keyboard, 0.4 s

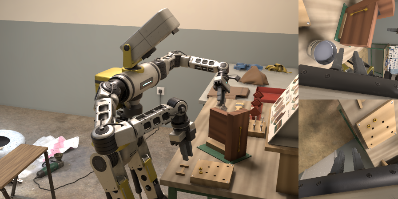R 145 678 1270, 22 97 4, 60 -17 78, 21. L 378 660 1847, -17 64 -75, -57 -68 -46, 24. Base. Camera 1667, 0 33 94, 100 0 0

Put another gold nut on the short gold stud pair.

R> d28 f25 w39 k4 q39 l2
